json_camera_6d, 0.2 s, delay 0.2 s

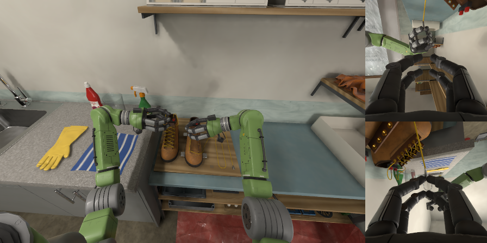R 31 41 632, -88 18 44, -26 58 -77, 1, tips 18 -8 146, 18 8 146, -18 5 146, -18 -6 146. L -66 -8 586, 99 5 14, -7 -67 74, 14, tips 18 15 147, 18 -15 147, -18 -15 147, -18 15 147. Base. Camera 725, 1 -74 -67
{"right": {"position": [0.031, 0.041, 0.632], "rotation": [0.397, 0.791, 0.465, -0.262, 0.583, -0.769], "gripper": 0.001, "thumb": [0.018, -0.008, 0.146], "index": [0.018, 0.008, 0.146], "middle": [-0.018, 0.005, 0.146], "ring": [-0.018, -0.006, 0.146]}, "left": {"position": [-0.066, -0.008, 0.586], "rotation": [-0.127, 0.738, 0.663, -0.071, -0.673, 0.736], "gripper": 0.014, "thumb": [0.018, 0.015, 0.147], "index": [0.018, -0.015, 0.147], "middle": [-0.018, -0.015, 0.147], "ring": [-0.018, 0.015, 0.147]}, "base": [0.000, 0.000, 0.000]}

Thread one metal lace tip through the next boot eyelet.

{"right": {"position": [0.045, 0.002, 0.607], "rotation": [0.126, 0.890, 0.439, -0.190, 0.456, -0.870], "gripper": 0.000, "thumb": [0.018, -0.002, 0.143], "index": [0.018, -0.001, 0.143], "middle": [-0.018, -0.003, 0.142], "ring": [-0.018, 0.002, 0.142]}, "left": {"position": [-0.038, -0.054, 0.571], "rotation": [0.056, 0.873, 0.484, -0.039, -0.483, 0.875], "gripper": 0.014, "thumb": [0.018, 0.015, 0.147], "index": [0.018, -0.015, 0.146], "middle": [-0.018, -0.015, 0.147], "ring": [-0.018, 0.015, 0.147]}, "base": [0.000, 0.000, 0.000]}
